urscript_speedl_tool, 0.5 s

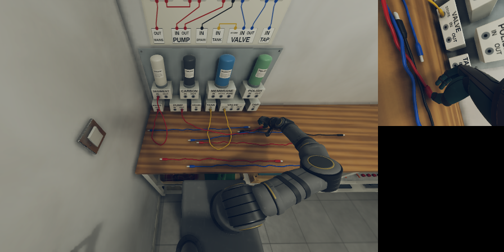R 504 679 537, 33 92 20, -37 -7 93, 17, tips 13 25 104, 20 54 105, 5 54 105. Base. Head 0 52. Camera 1537, 0 79 61, 100 0 0

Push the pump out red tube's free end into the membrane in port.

speedl(in_tool([0.020, 0.017, 0.030, 0.13, 0.00, -0.10]), a=5)
rq_move(198)
set_thumb([-0.003, -0.019, 0.007])
set_index([0.001, 0.008, 0.005])
set_middle([0.000, 0.008, 0.005])
set_base([0.000, 0.000, 0.000])
set_head([0.00, 0.00])
